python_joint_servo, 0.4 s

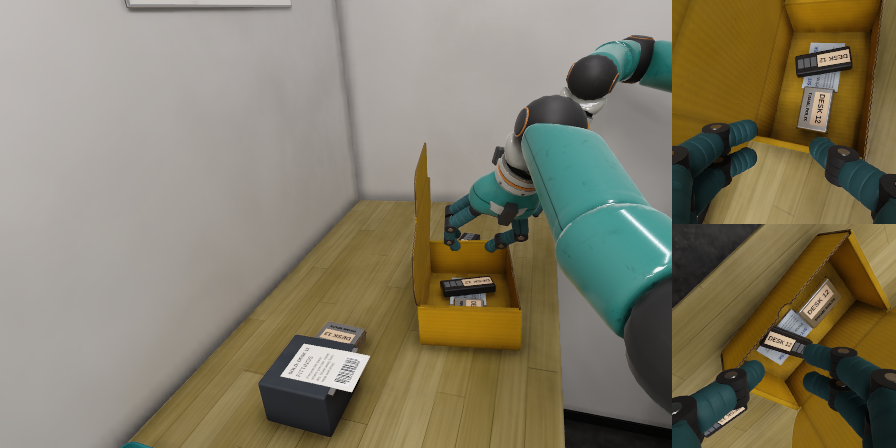R joints 104 70 -69 126 85 -75 26, 460 -109 192, 35 21 -91, 48 80 37, 28, tips 0 -23 146, 12 22 147, -12 22 147. L joints 89 61 -51 116 -104 74 -89, 524 72 205, 43 -38 -82, -89 -34 -31, 38, tips 0 27 145, 12 -27 146, -12 -28 146. Torso joints 445. Base. Camera 403 706 522, 46 -80 -39, -89 -44 -13
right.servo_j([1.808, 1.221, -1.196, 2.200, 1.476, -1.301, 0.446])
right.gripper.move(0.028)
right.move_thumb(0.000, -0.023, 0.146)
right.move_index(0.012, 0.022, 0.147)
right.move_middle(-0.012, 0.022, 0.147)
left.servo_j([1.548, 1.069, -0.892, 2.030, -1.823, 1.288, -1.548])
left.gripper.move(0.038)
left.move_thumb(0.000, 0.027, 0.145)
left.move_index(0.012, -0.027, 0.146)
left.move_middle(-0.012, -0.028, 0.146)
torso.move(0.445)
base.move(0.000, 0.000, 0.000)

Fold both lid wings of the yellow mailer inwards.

right.servo_j([1.773, 1.298, -1.141, 1.883, 1.678, -1.192, 0.385])
left.servo_j([1.578, 1.134, -0.841, 1.947, -1.735, 1.299, -1.666])
left.gripper.move(0.015)
left.move_thumb(0.000, 0.012, 0.142)
left.move_index(0.012, -0.014, 0.144)
left.move_middle(-0.012, -0.015, 0.144)
